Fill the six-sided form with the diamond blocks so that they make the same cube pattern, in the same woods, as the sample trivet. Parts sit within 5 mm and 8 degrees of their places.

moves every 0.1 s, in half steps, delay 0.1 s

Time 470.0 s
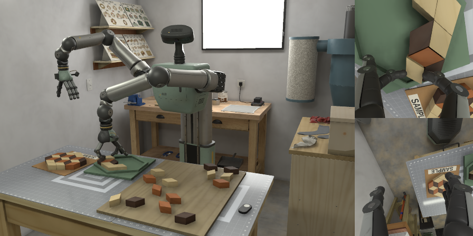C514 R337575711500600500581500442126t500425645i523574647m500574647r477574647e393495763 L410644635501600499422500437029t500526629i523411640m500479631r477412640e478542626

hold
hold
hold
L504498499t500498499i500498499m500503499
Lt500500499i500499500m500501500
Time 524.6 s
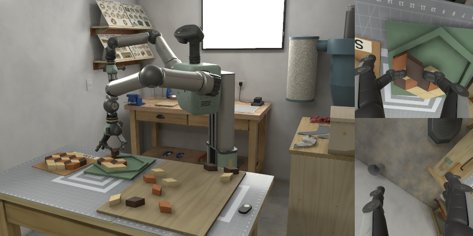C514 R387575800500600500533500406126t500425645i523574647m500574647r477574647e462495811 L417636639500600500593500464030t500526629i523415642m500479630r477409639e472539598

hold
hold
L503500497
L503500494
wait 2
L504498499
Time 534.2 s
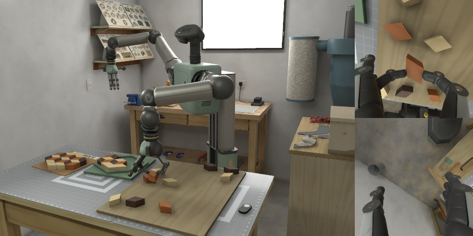C514 R387575800500600501533501406126t500425645i523574647m500574647r477574647e462495811 L470633558499600500596501473029t500525629i523414641m500478631r477412640e542547564

L446486598500538500500
L447490599500538500500
L446494598500538500500
L446496598500538500500e417474519
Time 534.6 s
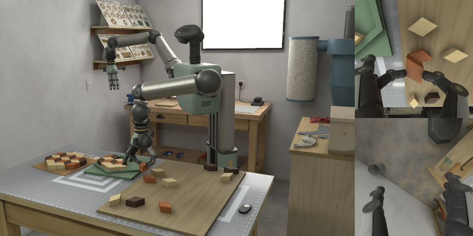C514 R387575800500600501533500406126t500425645i523574647m500574647r477574647e462495811 L458631579500600499584500446029t500525629i523415642m500478631r477412641e530542565

L446496598501538501500e413474526
L447498597501536501500e414478530
L449500595501536501500
L446502598500538500500
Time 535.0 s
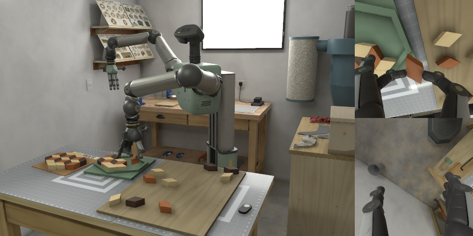C514 R387575800500600501533500406126t500425645i523574647m500574647r477574647e462495811 L446631600500600499566500425029t500525629i523415642m500478631r477412641e512536570

L446504598500538500500
L447506597501538501500e414492553
L450508591501538501500e420492556
L454510584500536500500
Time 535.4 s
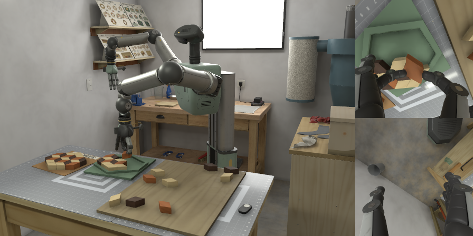C514 R387575800500600501533500406126t500425645i523574647m500574647r477574647e462495811 L434633621500600499542499409029t500525629i523415642m500478631r477412641e493534580

L462512570500534500500
L475512551501532501500
L485508533501524501500
L493506516501514501500
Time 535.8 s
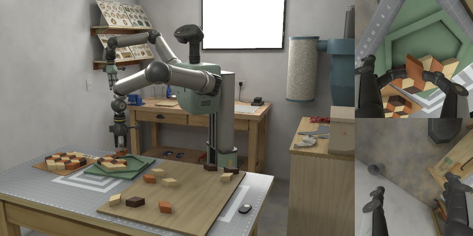C514 R386575801500600500533500406126t500425645i523574647m500574647r477574647e462495811 L426635635500600500518500402029t500525629i523415642m500478631r477412641e480534591

L499504504
hold
L503498500
L503498500
hold
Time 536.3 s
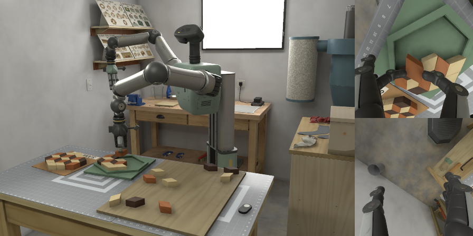C514 R387575800500600500533500406126t500425645i523574647m500574647r477574647e462495811 L426636637499600500515500401029t500525629i523415642m500478631r477412641e478535592

hold
L504498496
L506500494
hold
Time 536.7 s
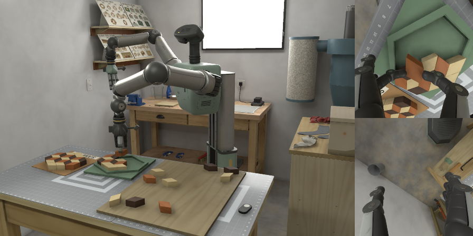C514 R387575800500600500533500406126t500425645i523574647m500574647r477574647e462495811 L426636636499600500515500401029t500525629i523415642m500478631r477412641e478535592

hold
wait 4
L501502499504500499500
L500504500508502497500
L500504500508502497500
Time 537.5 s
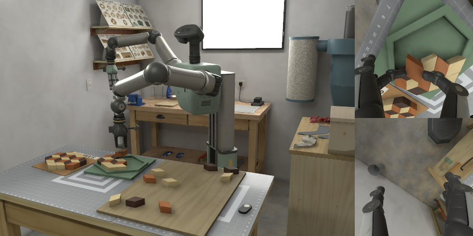C514 R387575800500600500533500406126t500425645i523574647m500574647r477574647e462495811 L426637636500600501515501401029t500525629i523415642m500478631r477412641e478535592

L501504501
L503510500
L503514500
L500520497
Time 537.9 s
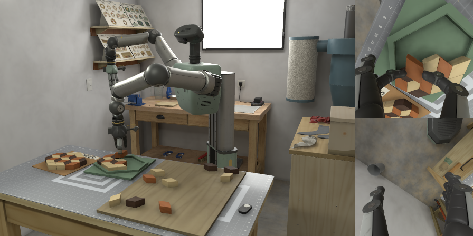C514 R387575800500600500533500406126t500425645i523574647m500574647r477574647e462495811 L425638636501600505514504401029t500525629i523415642m500478631r477412641e479537591

L499522496
L500518494
L501514496
L501508499t500497499m500506497
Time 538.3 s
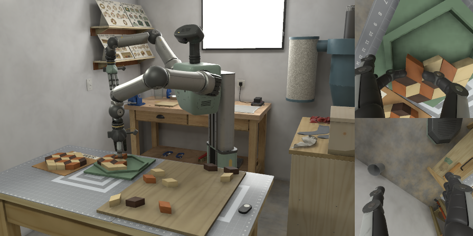C514 R387575800500600500533500406126t500425645i523574647m500574647r477574647e462495811 L425643636501600505514504401029t500525629i523415642m500478631r477412641e478540591

L503502500
hold
hold
hold
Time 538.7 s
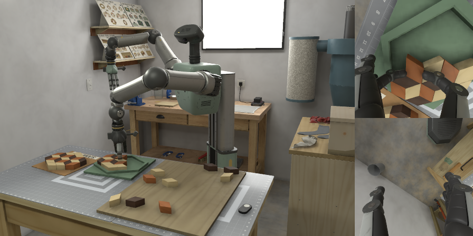C514 R387575800500600500533500406126t500425645i523574647m500574647r477574647e462495811 L425644636501600505514504401029t500526629i523415642m500479631r477412641e477540591

L503500497t500498500m500503499
L501500496t500500499m500500501
L500498497t500501500m500499500
L501494499e499490504
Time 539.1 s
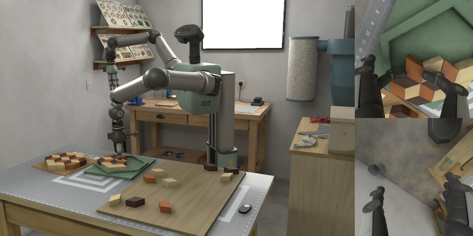C514 R387575800500600500533500406126t500425645i523574647m500574647r477574647e462495811 L425644636501600505514504401030t500525629i523415642m500478631r477412641e477540591

L504486499t500502500i500497498m500497499r500497498
L508480494500502500500t500505500i500490493m500494500r500491494
L511474477500506500500t500505500i500488492m500493500r500489492
L515470456500510500500i500488491r500491493
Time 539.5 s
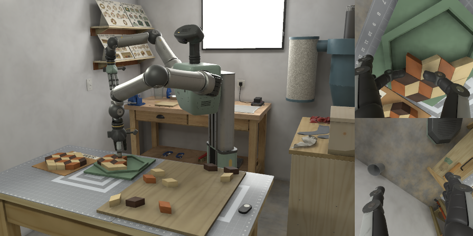C514 R387575801500600500533500406126t500425645i523574647m500574647r477574647e462495811 L425641635501600505513504401036t500528629i523409638m500475631r477407637e478538591

L522474435500512500500i500492494
L528480415500512500500i500496496r500496497
L532486402500512500500i500496496
L532490396499512501500r500496496e556490463
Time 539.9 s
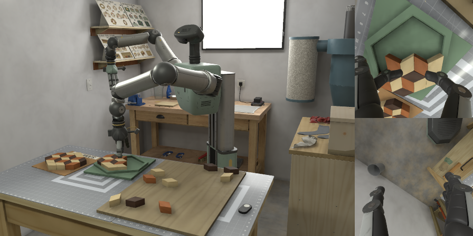C514 R387575800500600500533500406126t500425645i523574647m500574647r477574647e462495811 L429636620501600505504504400043t500531629i523401632m500471631r477402633e487535584

L533494395499512501500i500498498r500497497e555492467
L532492396499514501500e551498471
L533494398497514500500r500498498e546500476
L533496398497512500500i500498498e542502480
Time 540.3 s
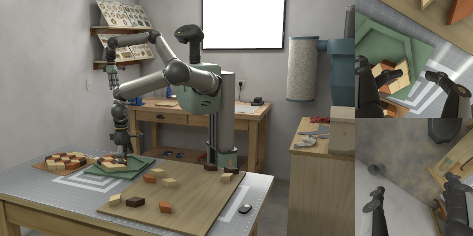C514 R387575800500600500533500406126t500425645i523574647m500574647r477574647e462495811 L436635597501600504494504400043t500531629i523402633m500471631r477398630e500534576

L533498395499512501500i500495495e541504481
L533500395500512500500e535506484
L532500396497512500500i500494495e531520483
L532502396497512500500
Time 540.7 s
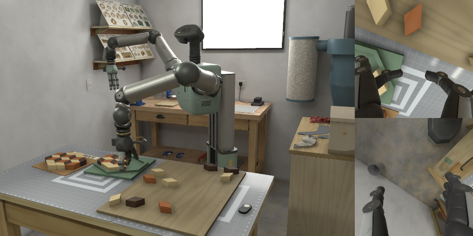C514 R387575800500600500533500406126t500425645i523574647m500574647r477574647e462495811 L442635574501600503485503401043t500531629i523402633m500471631r477398629e510534572

L533504398497512500500i500497497
L533504398497512500500i500498498
L532504399499512501500e506518494
L532506399499512501500e497518497
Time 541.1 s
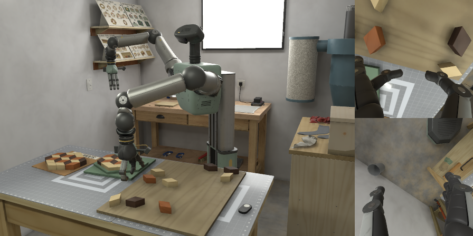C514 R387575800500600500533500406126t500425645i523574647m500574647r477574647e462495811 L449636552500600502475502403043t500531629i523398630m500471631r477398629e516538569

L530510404497514500500e489518500
L526512411497514500500e479526502
L523514428497512500500
L519514446497510500500
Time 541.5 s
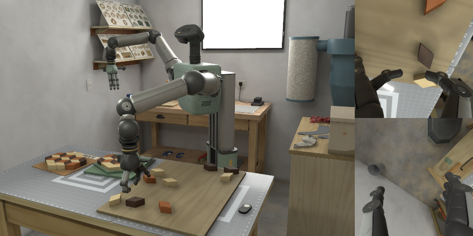C514 R387575800500600500533500406126t500425645i523574647m500574647r477574647e462495811 L454638531500600502466502406043t500531629i523398629m500471631r477398629e515543568

L511510466499508501500
L507508482
L506502494
L503498500
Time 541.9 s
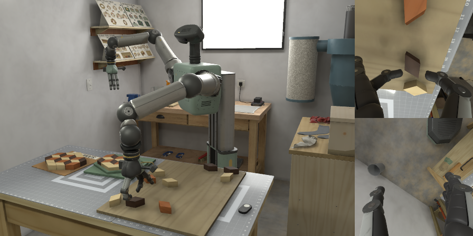C514 R387575800500600501533500406126t500425645i523574647m500574647r477574647e462495811 L456641524500600501462501408043t500531629i523398629m500471631r477398629e512545569

hold
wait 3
L501498504
hold
L501498504
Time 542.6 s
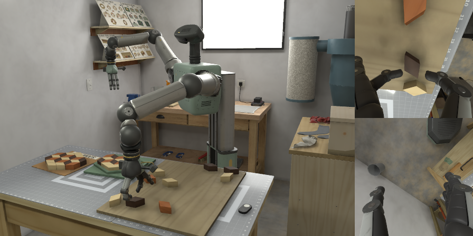C514 R387575800500600501533500406126t500425645i523574647m500574647r477574647e462495811 L456641524500600501462501408043t500531629i523398629m500471631r477398629e512546569

hold
hold
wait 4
L504508507499502499500
L504516510
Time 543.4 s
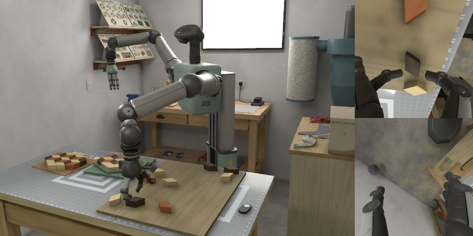C514 R387575800500600501533500406126t500425645i523574647m500574647r477574647e462495811 L456641524500600501462501408043t500531629i523398629m500471631r477398629e512545569

L504520507497502500500e499520499
L503520503t500497500m500502500
L504514501t500494500m500505500
L503506500t500494500m500505500
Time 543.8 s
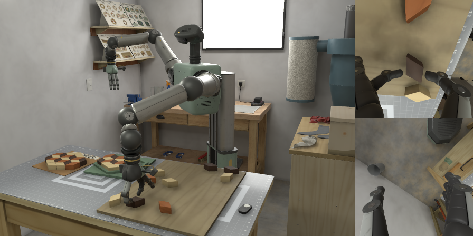C514 R387575800500600500533500406126t500425645i523574647m500574647r477574647e462495811 L457646526501600499460500408041t500530629i523398629m500471631r477398629e513548568

Lm500505500
Lt500497500m500505500
Lm500505500
Lt500501499m500502499r500500501
Lt500499498i500505504m500504497r500503503
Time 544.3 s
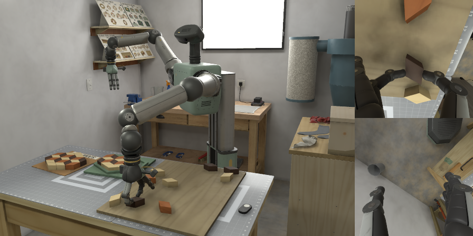C514 R387575800500600500533500406126t500425645i523574647m500574647r477574647e462495811 L457646525500600499460499408031t500526630i523398629m500477631r477398629e513549568

Li500506505r500506505
Lt500497499i500506505m500505499r500506505
Li500506505m500504500r500506505
Li500506505r500506505
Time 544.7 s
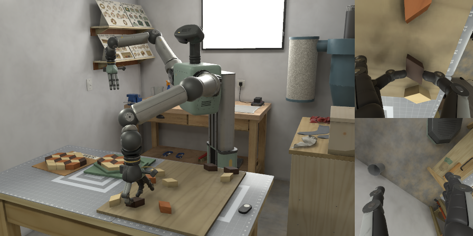C514 R387575800500600500533500406126t500425645i523574647m500574647r477574647e462495811 L457646525500600499461499408030t500526628i523403634m500479630r477403634e513549568

L501496501i500507505r500507505
L501490501i500503502
L501474501t500496499m500504499
L503460503i500501500r500503502
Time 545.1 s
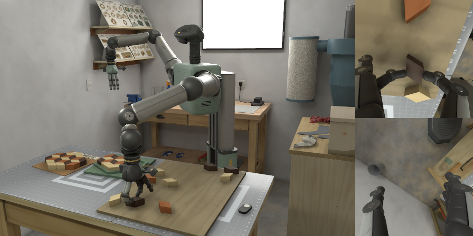C514 R387575800500600501533500406126t500425645i523574647m500574647r477574647e462495811 L457645525500600499460500408030t500526629i523410639m500479631r477410639e513548568

L503452508500506500500
L500452517500512500500i500503502m500505498r500503502
L495464534501522499500i500505503
L489476551501534499500
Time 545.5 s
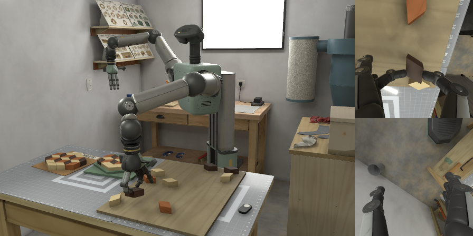C514 R387575800500600501533500406126t500425645i523574647m500574647r477574647e462495811 L456635528500600499455499411029t500525629i523412640m500478631r477413641e515544568

L485482569500540500500i500502501
L484484582501540501500i500501500
L484488588500538500500
L481490591500538500500
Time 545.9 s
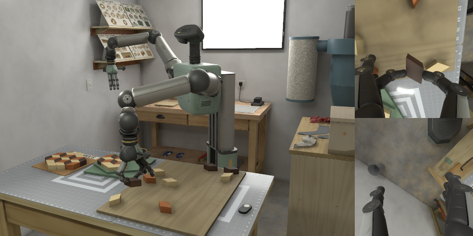C514 R387575800500600501533500406126t500425645i523574647m500574647r477574647e462495811 L453632543500600500431500428029t500525629i523415642m500478631r477413641e520541567

L481492591503540500500e489484506
R501500501 L481494591503540500500
L481496588500538500500
L482496589500538500500
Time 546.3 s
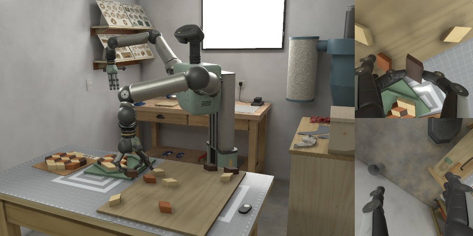C514 R387575800500600501533500406126t500425645i523574647m500574647r477574647e462495811 L448631562500600500413500451029t500525629i523416642m500478631r477413641e519538568

L482496589501540499500
L482500586503540500500
L481502588501538501500
L481504588500538500500e458486517
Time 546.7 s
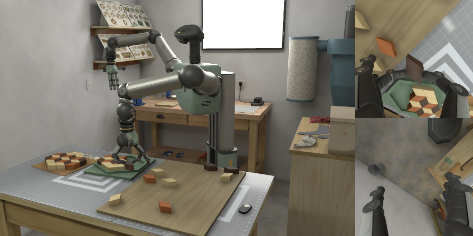C514 R387575800500600501533500406126t500425645i523574647m500574647r477574647e462495811 L444631581500600500402500478029t500525629i523416642m500478631r477413641e514537570

L482504589500540500500e454484522
L482504589501540501500
L482508584503538500500
L484510577501538499500
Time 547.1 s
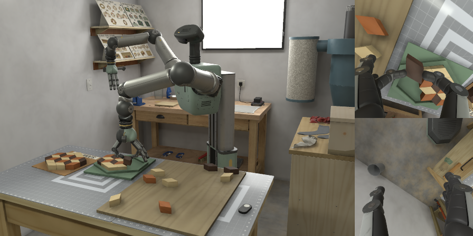C514 R387575800500600500533500406126t500425645i523574647m500574647r477574647e462495811 L440632601500600500400500508029t500525629i523416642m500478631r477413641e505534574

L489512562500536500500
L492512548501532501500
L496508530501524501500
L500506517501514501500
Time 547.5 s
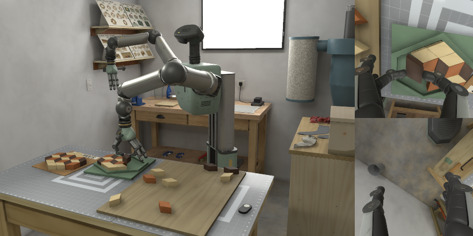C514 R386575800500600500533500406126t500425645i523574647m500574647r477574647e462495811 L437635613500600500406500533029t500525629i523416642m500478631r477413641e496534578

L501504507
L501500501500502500500
hold
hold
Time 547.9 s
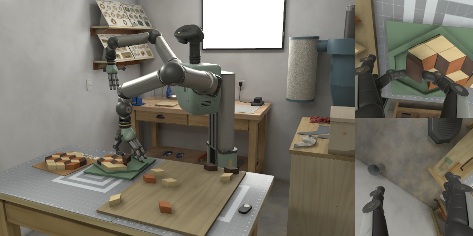C514 R387575800500600500533500406126t500425645i523574647m500574647r477574647e462495811 L437636615500600500407500537029t500525629i523416642m500478631r477413641e495535579

hold
hold
L503498497
L504500496
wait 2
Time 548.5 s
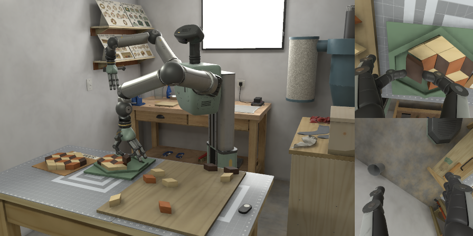C514 R387575800500600500533500406126t500425645i523574647m500574647r477574647e462495811 L437636614500600500407500537029t500525629i523416642m500478631r477413641e495535579

L503498500
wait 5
L504504501
L506508503
L507508501499500499500
